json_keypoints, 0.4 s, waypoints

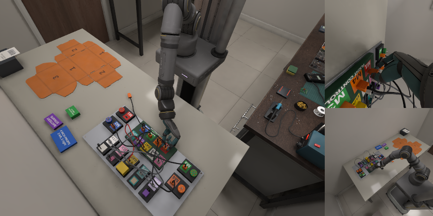R 519 291 48, 70 7 -71, -10 99 0, 4, tips 16 28 105, 17 52 106, 6 38 52. Base. Camera 748 437 696, -45 -36 -82, -67 74 5
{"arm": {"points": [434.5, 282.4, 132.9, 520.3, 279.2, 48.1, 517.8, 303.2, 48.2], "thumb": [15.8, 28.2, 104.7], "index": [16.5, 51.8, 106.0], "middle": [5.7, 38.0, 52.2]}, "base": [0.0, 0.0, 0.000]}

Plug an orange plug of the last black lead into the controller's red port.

{"arm": {"points": [431.5, 277.2, 123.9, 519.0, 279.0, 41.2, 517.4, 298.9, 42.3], "thumb": [17.9, 54.2, 92.7], "index": [18.8, 23.7, 92.0], "middle": [5.7, 38.1, 52.2]}, "base": [0.0, -0.2, 0.000]}
